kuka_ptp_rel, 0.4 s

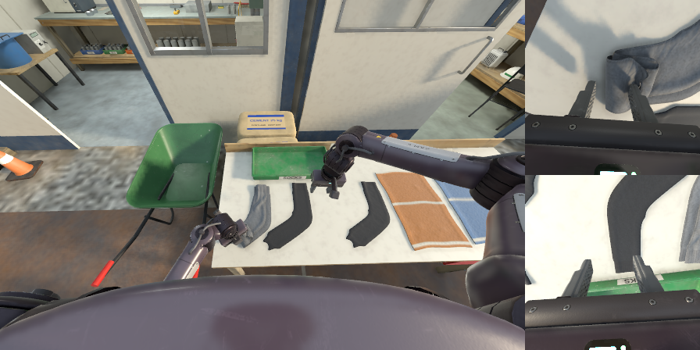R joints 77 48 -98 94 -69 -13 136, 493 -237 1018, 9 0 -100, 3 100 0, 55. L joints -14 10 -17 96 -30 -69 -97, 350 103 851, 9 -13 -99, 55 -82 16, 45. Torso joints 936. Base. Head 0 54. Camera 128 -1 1637, 58 0 -81, 0 -100 0

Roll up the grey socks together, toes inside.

R: PTP_REL {A1 0.00, A2 -0.03, A3 0.00, A4 -0.05, A5 -0.01, A6 0.01, A7 -0.01}
L: PTP_REL {A1 0.72, A2 0.46, A3 -1.02, A4 -1.59, A5 0.97, A6 1.21, A7 -0.03}
